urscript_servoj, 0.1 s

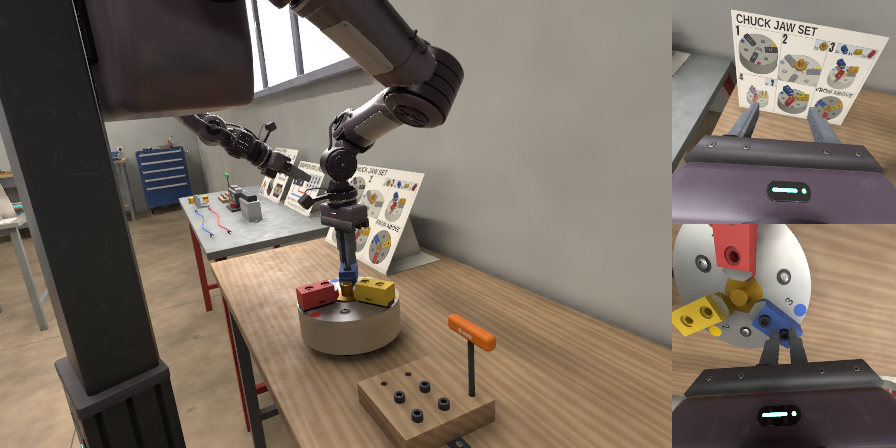R joints 52 9 -86 77 -78 -35 158, 383 23 921, 0 0 -100, 8 100 0, 14. L joints 86 82 -131 106 11 -15 -95, 540 374 1060, 81 -15 -57, -18 -98 0, 70. Torso joints 934. Base. Camera -198 -628 1232, 63 73 -26, 74 -67 -10
servoj([0.9153, 0.1617, -1.5020, 1.3512, -1.3594, -0.6168, 2.7508]) # right
rq_move(224) # right
servoj([1.5022, 1.4358, -2.2878, 1.8579, 0.1861, -0.2535, -1.6580]) # left
rq_move(93) # left
set_torso([0.934])
set_base([0.000, 0.000, 0.0000])

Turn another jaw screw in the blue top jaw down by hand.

servoj([0.9147, 0.1603, -1.5017, 1.3469, -1.3580, -0.6156, 2.7478]) # right
rq_move(189) # right
set_base([0.000, 0.000, -0.0001])
